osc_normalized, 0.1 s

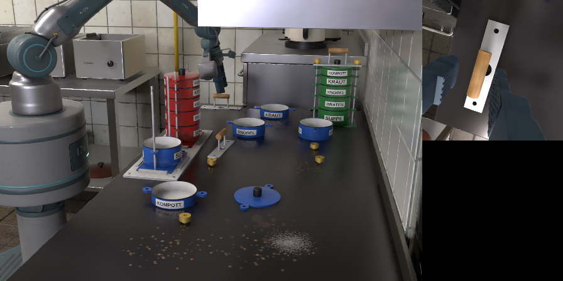R 564 472 82, 19 15 -97, -9 -98 -17, 40. Base. Camera 770 -1426 505, -12 94 -32, 99 13 0

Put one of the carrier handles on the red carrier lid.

[0.002, 0.007, -0.039, 0.000, 0.000, 0.000, 0.12, 0.000, 0.000, 0.000]
